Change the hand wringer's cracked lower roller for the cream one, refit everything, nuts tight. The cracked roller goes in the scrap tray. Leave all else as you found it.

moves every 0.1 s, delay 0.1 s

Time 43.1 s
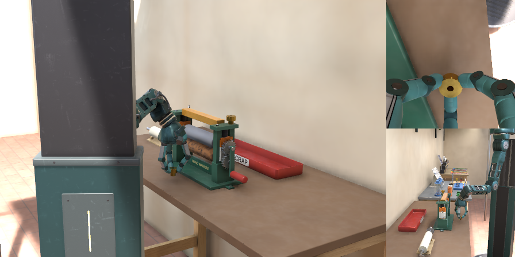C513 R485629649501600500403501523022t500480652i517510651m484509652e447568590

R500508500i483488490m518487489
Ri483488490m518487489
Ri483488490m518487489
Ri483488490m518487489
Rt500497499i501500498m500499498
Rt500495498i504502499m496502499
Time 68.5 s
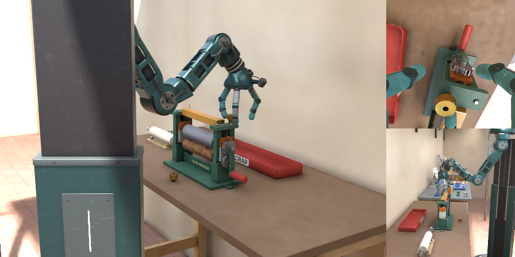C513 R538579637500600500404500471080t500454653i540523653m454526653e477558598

R505500489m510494499
R508500490m512493499
R511500492m513493499
R514500495m514492499
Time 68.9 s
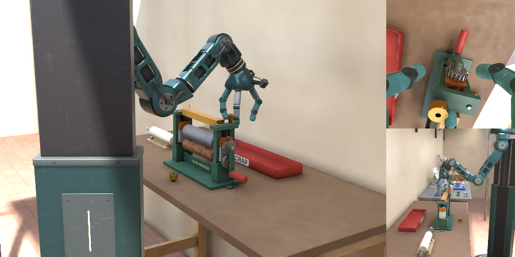C513 R539579633500600500405500470080t500454653i540523653m455526653e477558596

R515499499
R513500503m505497499
R511500506m499501500
R507500507m494503501
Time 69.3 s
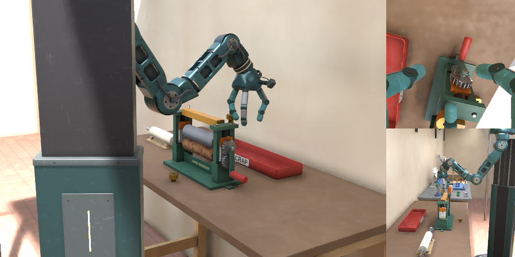C513 R545579632500600500404500471070t500454653i540523653m468519652e480557596

R505500508m492504501
R503500509m491505501
R501501511m491505501
R498501512m491505501
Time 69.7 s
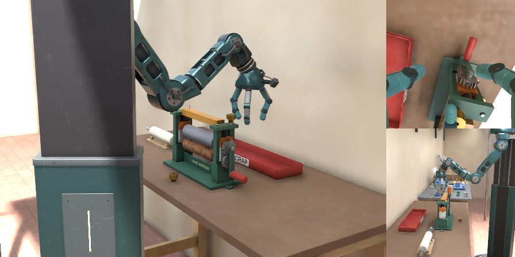C513 R547579635500600500404500471072t500454653i540523653m465520652e483555598

R494501511m490505501
R491501509m490506501
R489501507m489506501
R487501504m489506500
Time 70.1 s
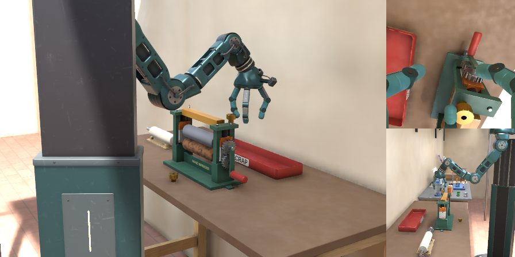C513 R546579639500600500404501472075t500454653i540523653m462522653e482554600

R486501501
R484500500
R481500502m499501500
R484500503m504498500
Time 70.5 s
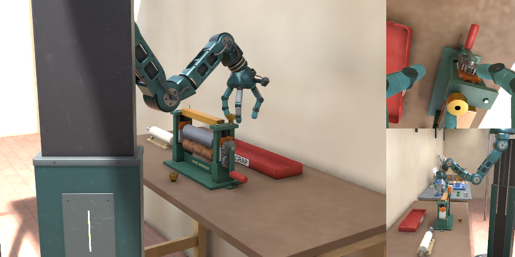C513 R540579641501600500404501471081t500454653i540523653m453527652e479556600

R492500503m506496500
Rm506496500
hold
hold
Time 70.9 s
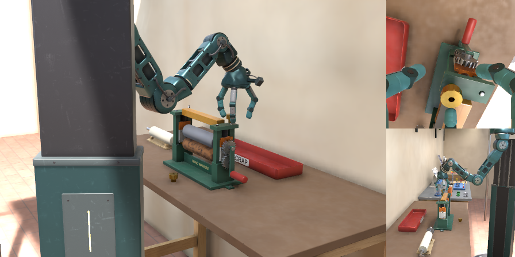C513 R537579642501600500404500471077t500454653i540523653m458524652e477557601

R495499503t500506500i495497500m504498500
R491499507500503501500m504497500
R491500507500515501500
R495500505500528500500t500506500i495497500m504497500
